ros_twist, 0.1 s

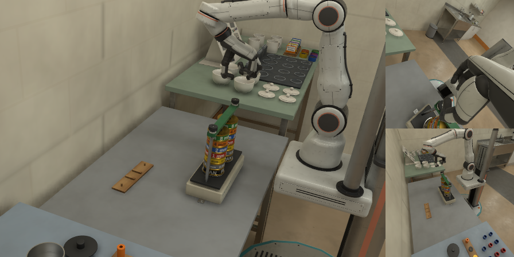R 421 -81 1107, -6 -3 -100, -91 -42 6, 27, tips 23 33 154, 23 101 156, 9 62 105, -14 57 94, -30 55 84. Base. Camera 60 1488 1688, 29 -84 -45, -93 -37 9

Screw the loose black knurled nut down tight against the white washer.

finished: true
